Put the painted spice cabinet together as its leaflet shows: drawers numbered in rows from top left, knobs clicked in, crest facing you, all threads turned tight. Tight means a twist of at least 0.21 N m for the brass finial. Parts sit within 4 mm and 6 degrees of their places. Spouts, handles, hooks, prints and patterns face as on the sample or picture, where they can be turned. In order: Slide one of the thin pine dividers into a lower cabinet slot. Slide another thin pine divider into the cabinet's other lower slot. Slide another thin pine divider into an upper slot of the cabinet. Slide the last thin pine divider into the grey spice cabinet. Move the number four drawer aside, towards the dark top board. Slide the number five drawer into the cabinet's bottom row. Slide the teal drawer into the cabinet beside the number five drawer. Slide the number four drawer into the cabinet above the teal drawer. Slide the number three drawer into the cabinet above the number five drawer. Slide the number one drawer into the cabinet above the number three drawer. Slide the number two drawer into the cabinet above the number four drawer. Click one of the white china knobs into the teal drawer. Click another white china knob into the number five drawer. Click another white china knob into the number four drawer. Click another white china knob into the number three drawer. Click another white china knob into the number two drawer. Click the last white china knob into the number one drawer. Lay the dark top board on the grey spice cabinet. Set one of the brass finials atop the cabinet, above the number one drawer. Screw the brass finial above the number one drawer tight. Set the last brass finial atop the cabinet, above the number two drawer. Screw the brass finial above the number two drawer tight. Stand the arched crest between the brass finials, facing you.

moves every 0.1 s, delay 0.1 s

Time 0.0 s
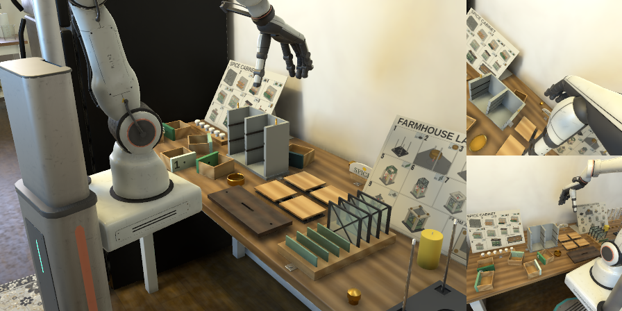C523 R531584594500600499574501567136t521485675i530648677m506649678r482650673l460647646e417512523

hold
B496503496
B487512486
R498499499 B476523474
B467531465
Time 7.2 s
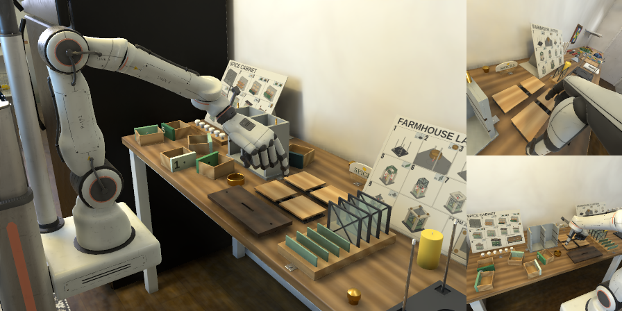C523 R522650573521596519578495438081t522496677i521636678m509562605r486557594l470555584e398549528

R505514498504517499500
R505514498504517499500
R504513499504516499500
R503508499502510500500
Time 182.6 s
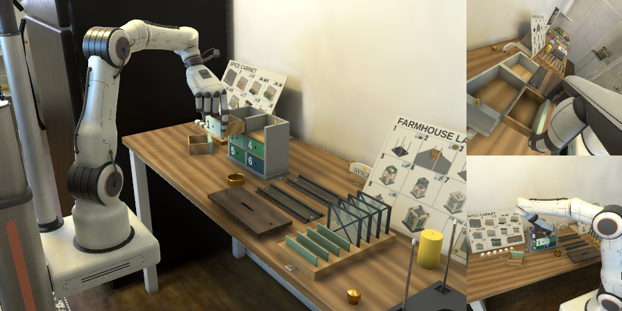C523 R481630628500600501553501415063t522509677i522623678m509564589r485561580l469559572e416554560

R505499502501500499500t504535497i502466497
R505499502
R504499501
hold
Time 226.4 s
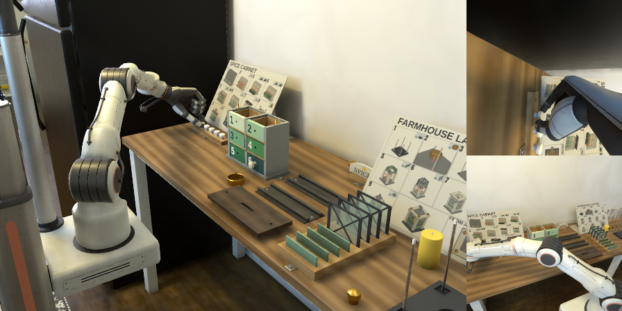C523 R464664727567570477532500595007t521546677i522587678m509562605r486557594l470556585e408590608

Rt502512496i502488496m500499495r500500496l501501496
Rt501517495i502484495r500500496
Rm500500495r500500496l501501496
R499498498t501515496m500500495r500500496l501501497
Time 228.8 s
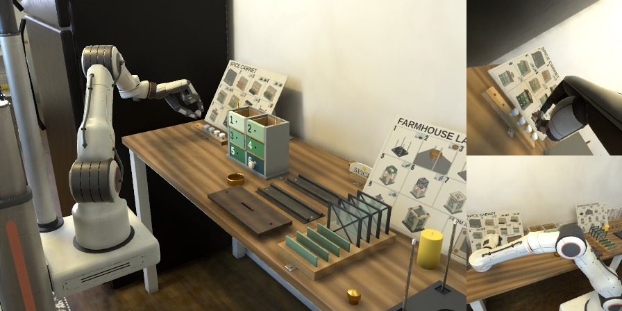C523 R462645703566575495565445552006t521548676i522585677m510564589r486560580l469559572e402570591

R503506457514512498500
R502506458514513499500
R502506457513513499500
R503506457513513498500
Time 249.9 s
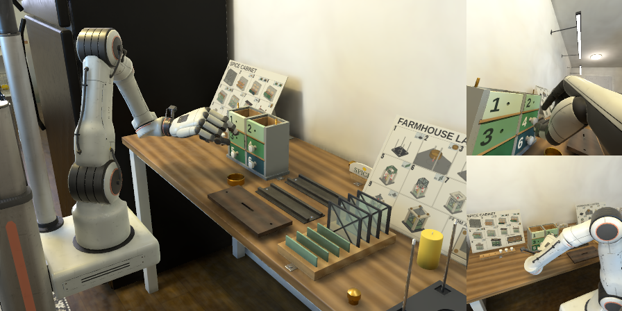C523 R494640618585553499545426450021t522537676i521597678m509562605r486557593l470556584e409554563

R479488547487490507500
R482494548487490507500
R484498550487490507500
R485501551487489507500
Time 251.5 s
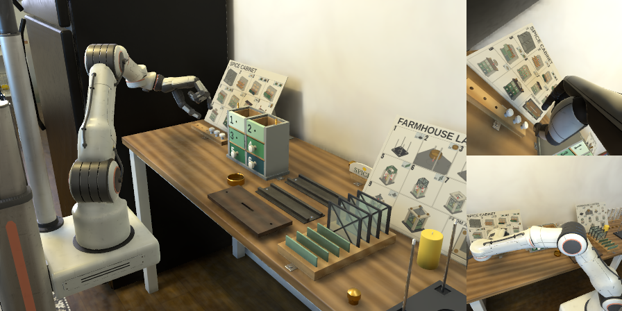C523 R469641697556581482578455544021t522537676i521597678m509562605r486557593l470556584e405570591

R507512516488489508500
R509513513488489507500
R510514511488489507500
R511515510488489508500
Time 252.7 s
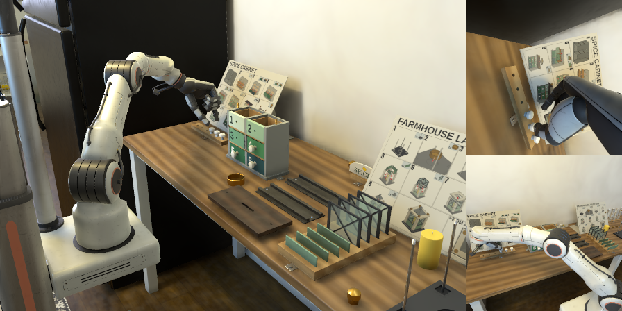C523 R476655709545582463563501578021t522537676i521597678m509562605r486557593l470556584e414583603

R499515499
R500511499
R500510498
R500509499
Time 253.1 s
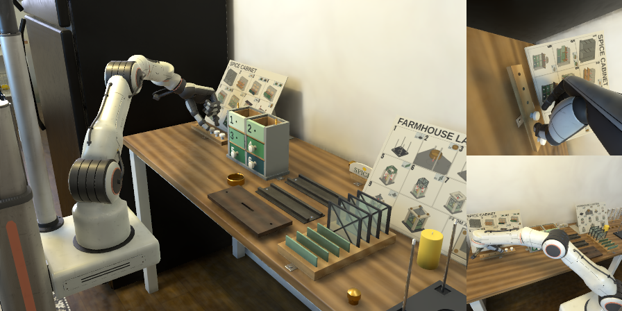C523 R476661709545582463563501578021t522537676i521597678m509562605r486557593l470556584e414584604

R500504499
hold
hold
R499499499
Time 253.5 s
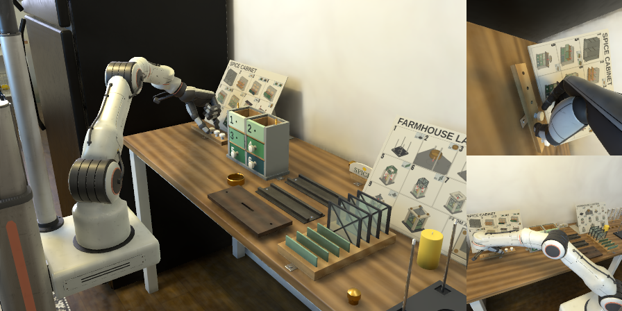C523 R476664709545582464563500578021t522537676i521597678m509562605r486557593l470556584e414585604

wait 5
Rt500504500i500495500
Rt500510500i501490500
Rt500510500i501489500
Rt500502500i500496500
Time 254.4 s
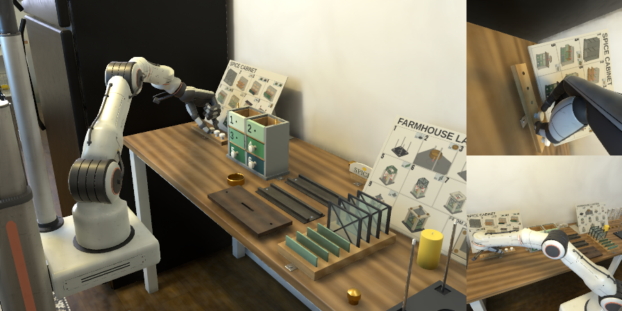C523 R476664709545582464563500578011t522543676i522590678m509562605r486557593l470556584e414585604

Rt500502499i500496499m500500499r500500499l500500499
Rt500508498i501492497m500499495r500500496l500500496
Rt500507499i501493498l501501496
Rm500500495r500500496l501501496
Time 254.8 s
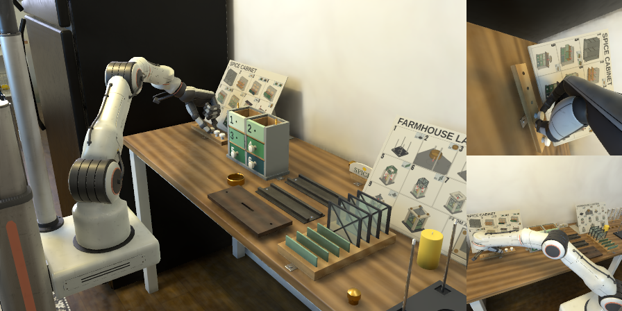C523 R476664709545582464563500578006t521546676i522585677m509562603r486557591l469556582e414585604

Rm500500495r500500496l501501497
Rt501507498i501493498r500501496l501501497
Rt501508498m500500496r500501496l500501497
Rm500500496r500501496l500501497
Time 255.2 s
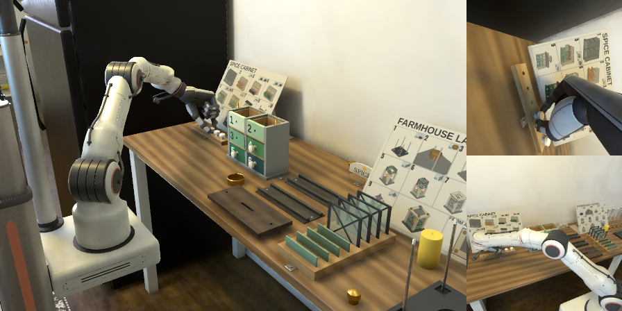C523 R476664709545582464563500578006t521546676i522585677m509562597r486557586l470558578e414585604

Rt501508498i501492498m500500496r500501496l500501497
R500491499t501509498m500500496r499501497l500501497
R500480499i501491498m500501496r499501497l500501497
R502471498503502499500t501510497i501490497r499502498
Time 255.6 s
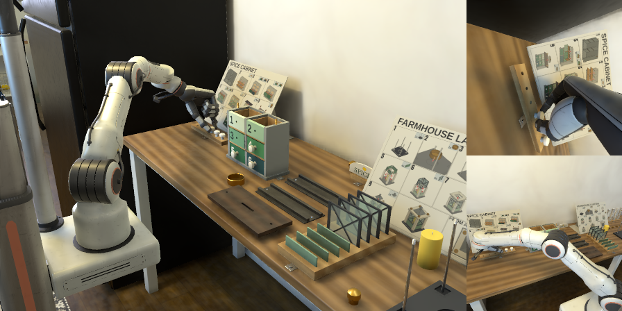C523 R476662709545582464563500578006t521547676i522586678m510562592r486558581l469559574e414585604

R505468496508504497500t501510497m500502498
R508471493511507495500t502512497i502489497r500502499
R508477489513508494500t501512497i502488497r500502499
R506483483514508493500t501514496i502487496
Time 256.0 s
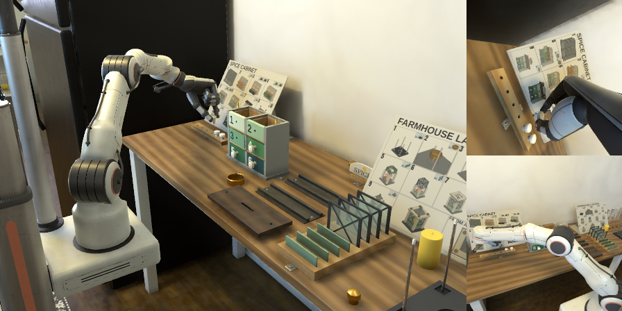C523 R478650708547583471568488572007t522547676i522585678m510564589r486560580l469560572e413579599

R503487476515508493500t501515496i502485495
R502491472515509493500t502516495i503483494
R501493470514509493500
R500495467513509493500
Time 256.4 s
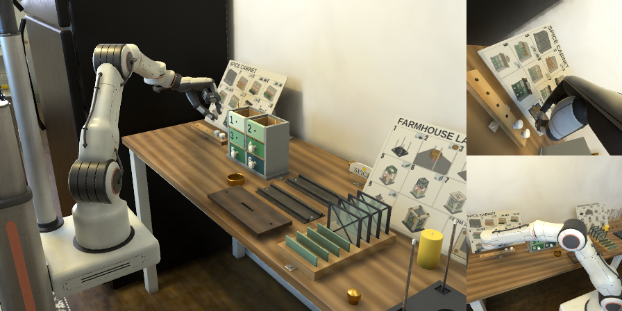C523 R480645699553583484574465558006t522547676i523585678m510564589r486561579l469560572e411569589

R499495465513509493500i502484495
R499497464513510493500
R499497464514510493500
R499498464513509494500
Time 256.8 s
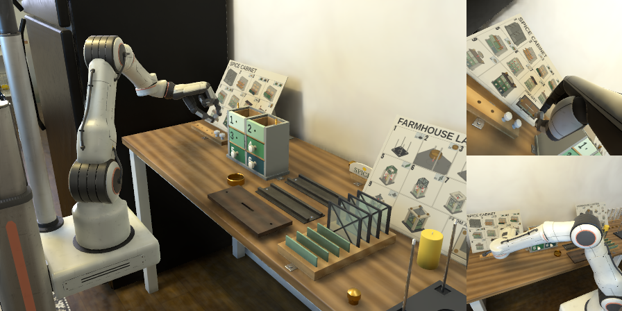C523 R480643685560580495575446538006t522547676i522585678m510564589r486561579l469560572e409562579

R499498464513510494500
R499498464514510493500
R498497464514510493500
R499498464513510493500
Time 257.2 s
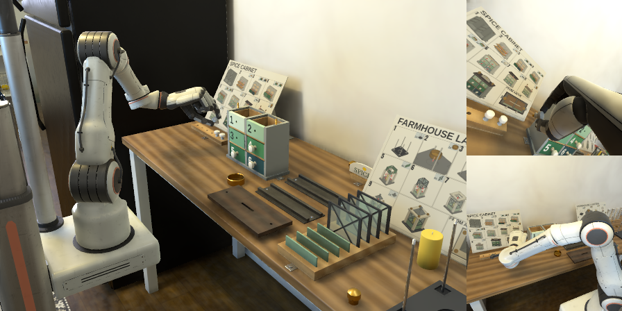C523 R480641670568573504572432515006t522547676i522585678m510564589r486561579l469560572e407558572

R499498465513510493500
R499499464513510493500
R500499464514510494500
R501500465514510494500
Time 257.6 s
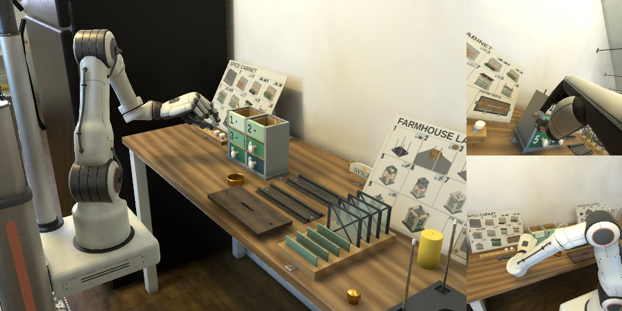C523 R479640655576565510565425491006t522547676i522585678m510564589r486561579l469560572e405556569

R501501466514511493500
R502503468514510493500
R505506470514510493500
R510510473514510493500
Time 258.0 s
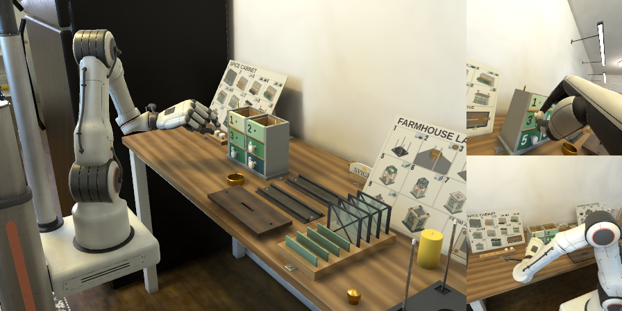C523 R480640643582555513556424469006t522547676i522585678m510564589r486561579l469560572e405556569

R515518479514510494500
R519522486512509494500
R520519494509507495500
R517512499505505498500
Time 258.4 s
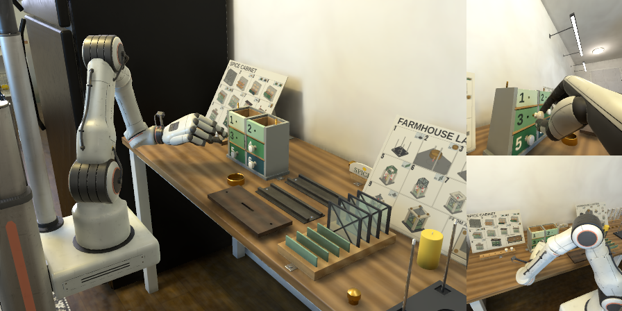C523 R487647634590543512542428445006t522547676i522585678m510564589r486561579l469560572e408561579

R513505502502503500500
R507500502
R503499501500500500500
hold
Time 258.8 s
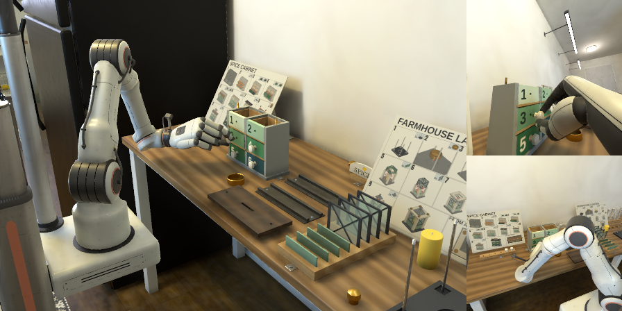C523 R492649635590541511539429441006t522547676i522585678m510564589r486561579l469560572e411565584

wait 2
R501500500501501499500
R502500501501503499500
R503500502501503499500
R504500502
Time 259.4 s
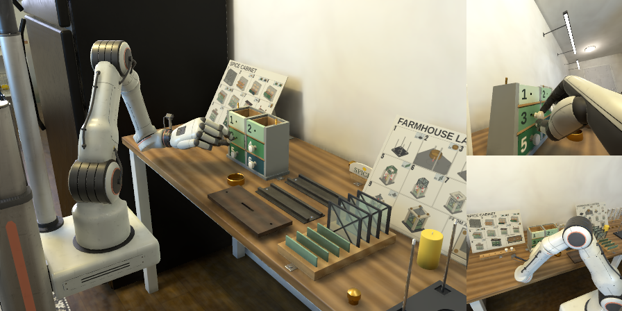C523 R492650635591540509537429440006t522547676i522585678m510564589r486561579l469560572e411566585

R504500501
R503499501
R503499501
R504499501
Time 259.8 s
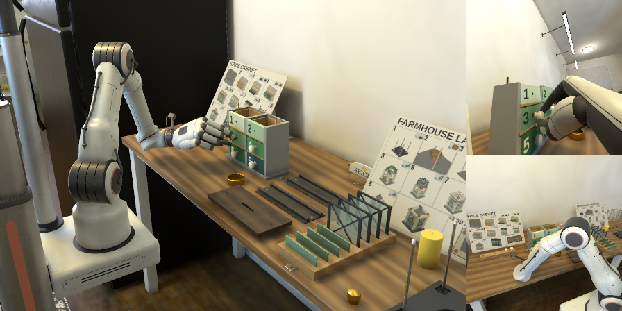C523 R494650636591540508536430439006t522547676i522585678m510564589r486561579l469560572e412567587

R504499501
R503499501
R503499501
R503499501
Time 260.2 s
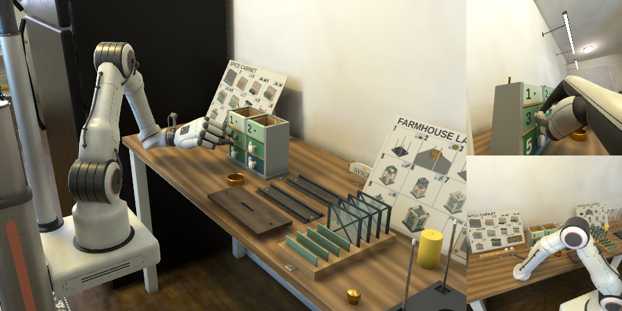C523 R496650637591540508536430439006t522547676i522585678m510564589r486561579l469560572e413568587

R503500501
R500499499
hold
hold
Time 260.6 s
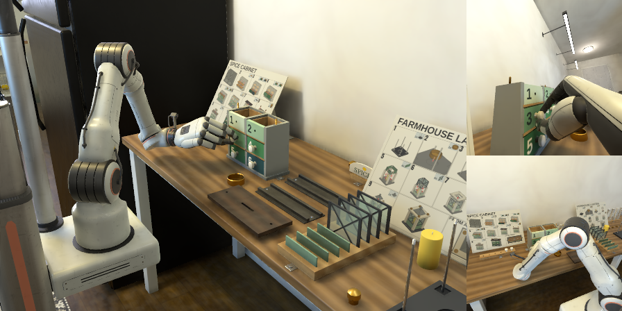C523 R496650637591540508536430439006t522547676i522585678m510564589r486561579l469560572e413568587

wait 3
R501500499t501510497i501490497
Rt500502500i500498500
Rt500499500i500501500
Rt500499500i500501500
Rt500498500i500502500
Rt500498500i499502500
Rt500492500i499508500m500498504r500498503l501498503
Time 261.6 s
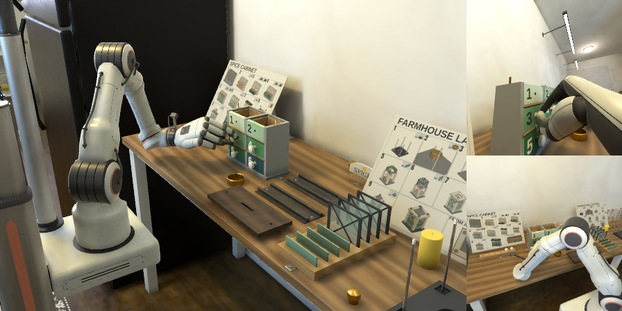C523 R496650637591540508536430439010t521545676i522588678m510564589r486561579l469560572e413568587

Rm500497506r500498505l500498505
Ri500506500m499498511r500496506l501497508
Rm499501507r500498508
Rm500500504r500499505l500500504
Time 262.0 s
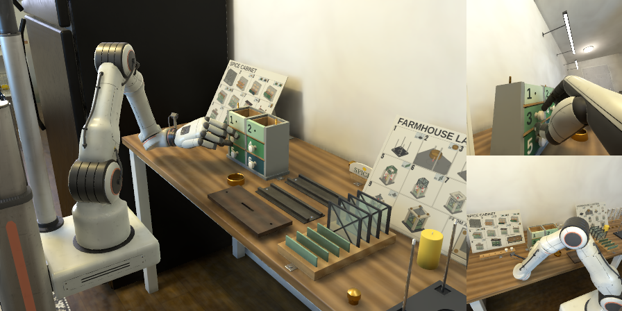C523 R496650638591540508536430439019t521538676i521596678m509561596r486558584l469557577e413568587

Rm500500503r500500503l500500502
Rm500500503r500500503l501500502
Rm500500503r500500503l501499503
Rm500500503r500500503l501500502
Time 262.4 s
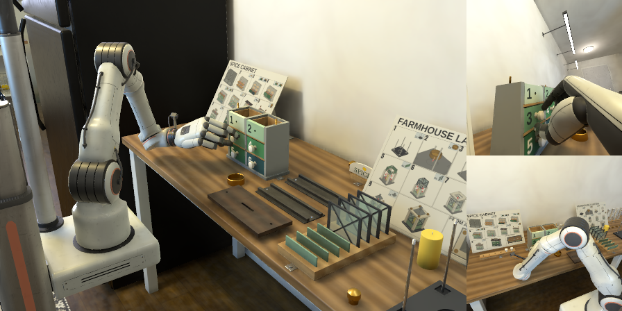C523 R496650637591540508536430439021t521537676i522597678m509561602r486557590l469556582e413568587

Rm500501503r500500502l500500502
hold
R496499496
R485498490499500500500
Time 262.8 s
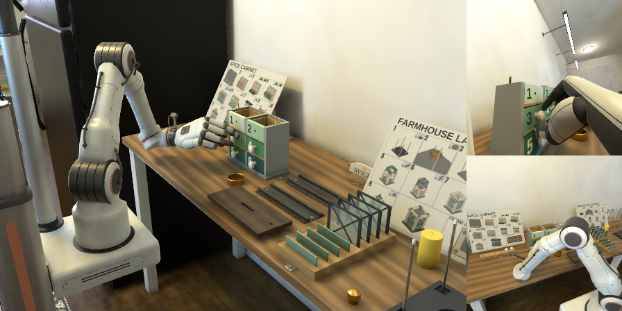C523 R496650637591540508536430439021t521537676i522597678m509562605r486557593l469556585e413568587

R479493489496499501500
R482482497491497503500
R488475506486496505500
R491476511484495506500
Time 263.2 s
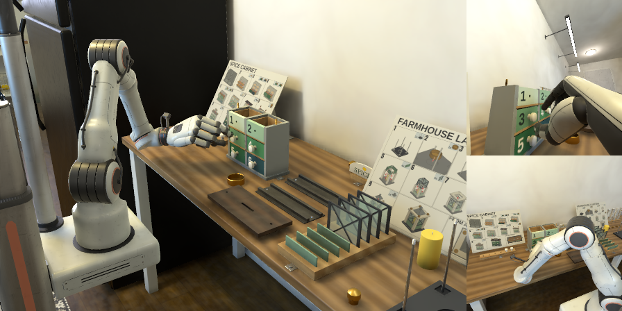C523 R489646635590542508539426445021t521537676i522597678m509562605r486557593l469556585e409564582

R492481513484494505500
R491487514484494505500
R491492516484494505500
R491495517484494506500
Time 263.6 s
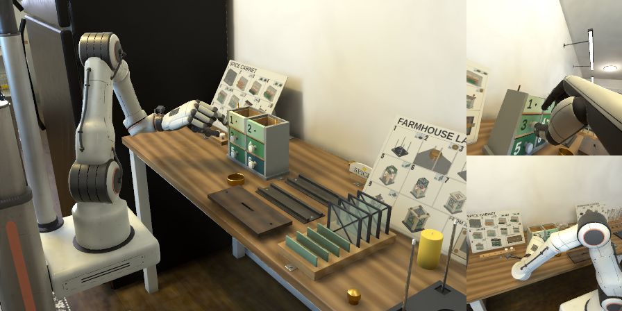C523 R485639640586551503548420465021t521537676i522597678m509562605r486557593l469556585e407559574

R491499517484494506500
R490500518484494506500
R489501519484494506500
R489502519484494506500
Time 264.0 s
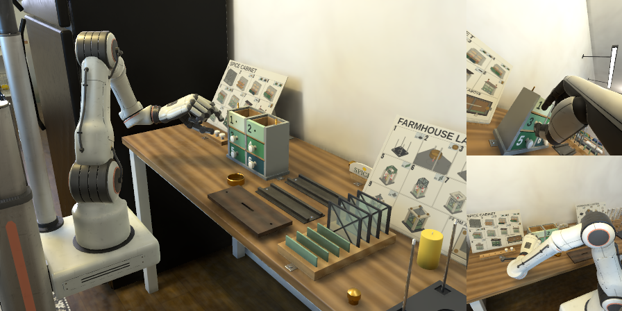C523 R480639648580559495559419493021t521537676i522597678m509562605r486557593l469556585e405558572

R490503519485494506500
R490503520485493506500
R490504519484494506500
R490504519484494506500
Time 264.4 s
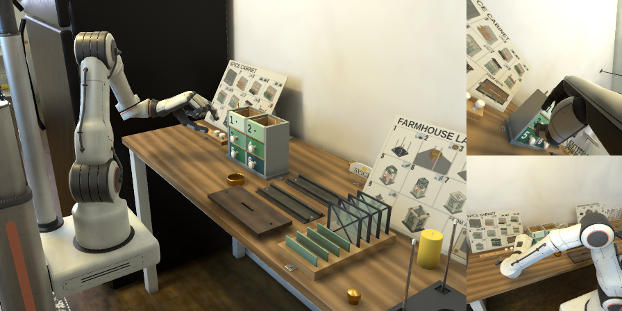C523 R476640657576564487565426517021t521537676i522597678m509562605r486557593l469556585e404558573

R491504520484494506500
R493504521485493506500
R495505522485493507500
R497506523485494507500
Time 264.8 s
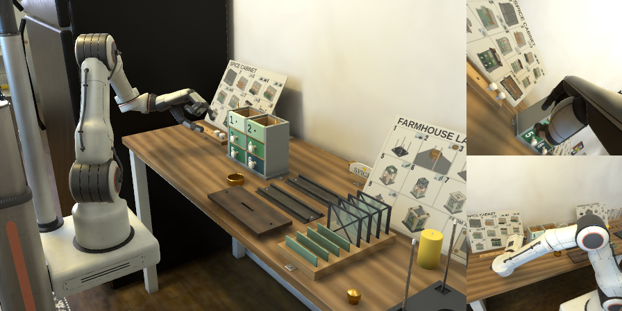C523 R472643665571566476569440540021t521537676i522597678m509562605r486557593l469556585e403560577

R499506524485494506500
R502508526484494506500
R505508528485494506500
R508510530485494506500
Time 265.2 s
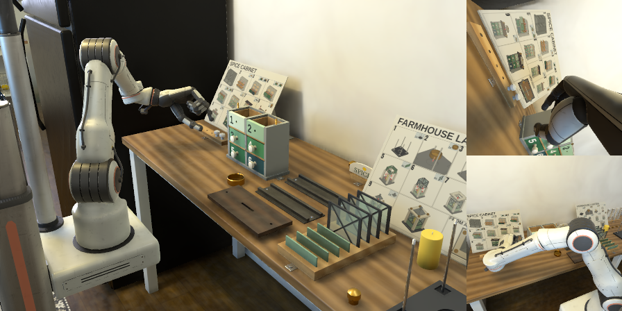C523 R471646676567565465570459558021t521537676i522597678m509562605r486557593l469556585e404565584

R511511531485494506500
R514512533485494506500
R516512533485493506500
R517513534485493506500
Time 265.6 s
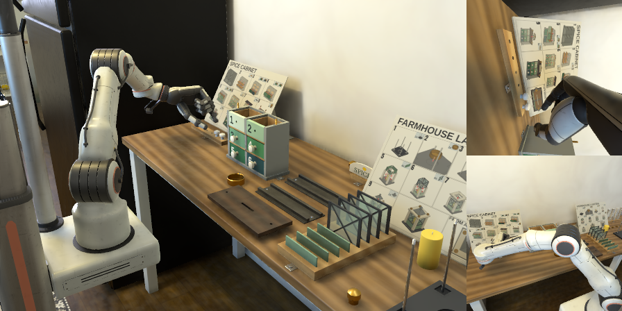C523 R474650688564562455569480570021t521537676i522597678m509562605r486557593l469556585e407575596

R514510528489495504500
R508505515495497502500
hold
hold
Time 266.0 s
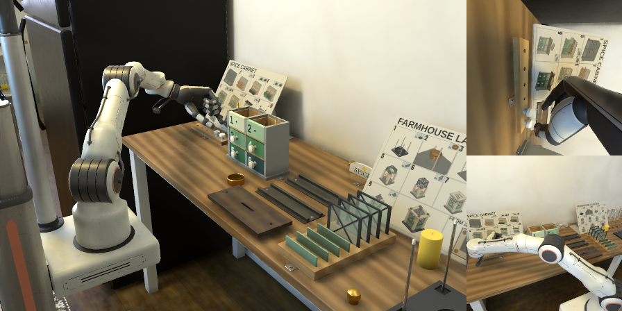C523 R481656701563557447564501577021t521537676i522597678m509562605r486557593l469556585e411589607

hold
hold
R500507499
R500513499500500500500
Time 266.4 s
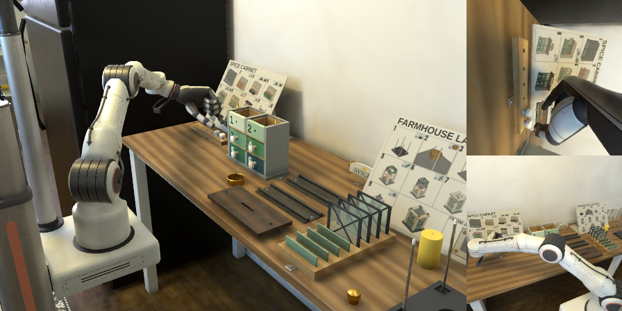C523 R481655701563557448563500577021t521537676i522597678m509562605r486557593l469556585e411588606

R500515499
R499511499
R499510499
R499509499
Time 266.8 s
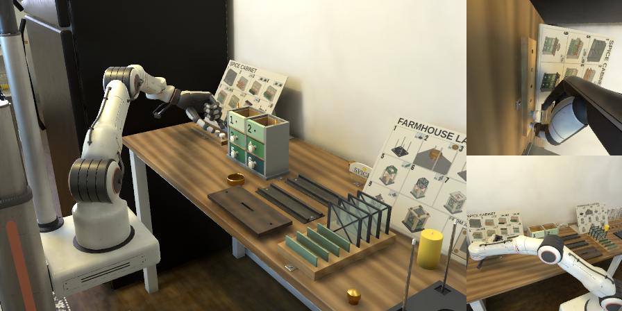C523 R481661701563557448563500577021t521537676i522597678m509562605r486557593l469556585e411590608

R500505498
hold
hold
R500499499
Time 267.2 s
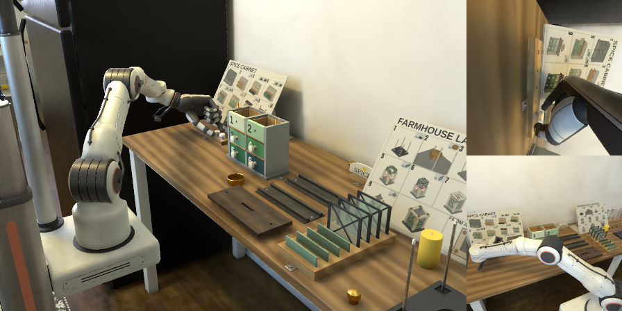C523 R481664701564557448563500578021t521537676i522597678m509562605r486557593l469556585e411591608

Rt500502501i500496500
Rt500507501i500491500
Rt500511500i500487500
Rt500503499i500496499
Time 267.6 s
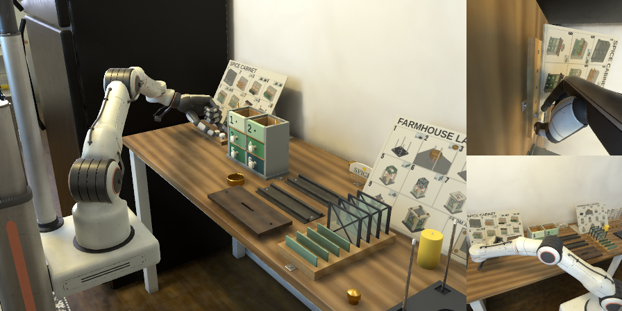C523 R481664701564557448563500577014t521541677i522591679m509562605r486557593l469556585e411591608

Rt501509498i502491498m500500498r500500498l501500498
Rt501514496i502487496m500499495r500500496l501501496
Rt501511498i501491498r500500496
Rm500500495r500500496l501501496
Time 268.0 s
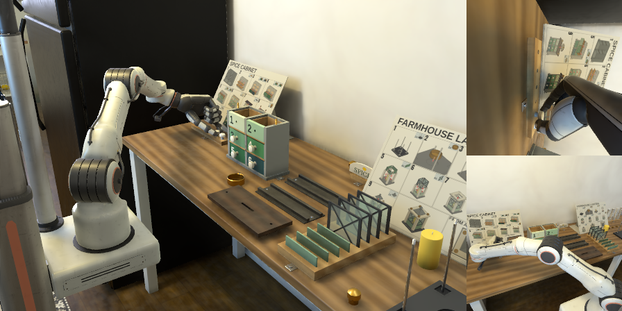C523 R481664701564557448563500577006t521546676i522585678m509562602r486557590l470556582e411591608

Ri501491497m500500495r500500496l501501497
Rr500501496l501501497
Rt501510497m500500496r500501496l500501497
R500496499t501511497i502490497m500500496r500501496l500500497
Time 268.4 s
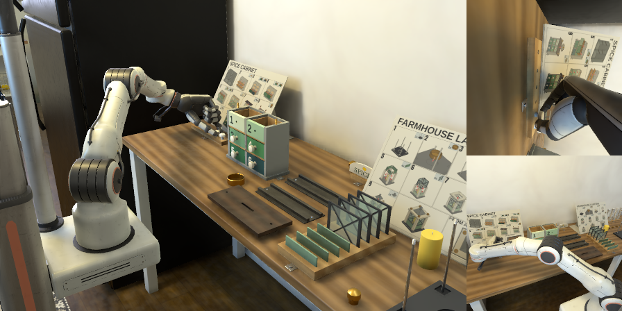C523 R481664701564557448563500578006t521546677i522585678m509562597r486558586l470558578e411591608

R500486499m500500496r499501496l500501497
R499475499501500500500t501511497i502489497m500500496r499501497l500501497
R497467501505503498500t501512496i501488496m500501496r499501497l500501497
R495466503510506496500r500502498
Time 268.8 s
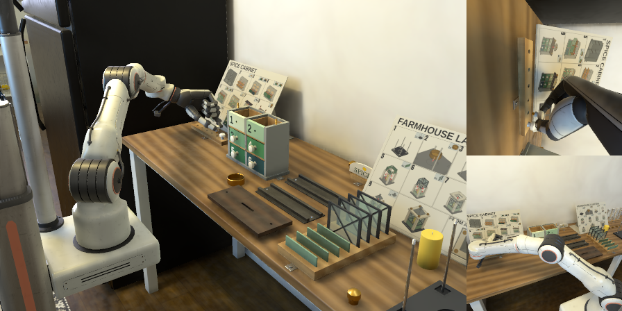C523 R481657701563558448564499577006t521547676i523585678m510562591r486559581l469559574e411589607

R494468501513507494500t501513496i502487496m500501498
R494471495514508493500t502515496i503485495r500502499
R495478485514508493500t502516496i503484495
R497483476514509493500
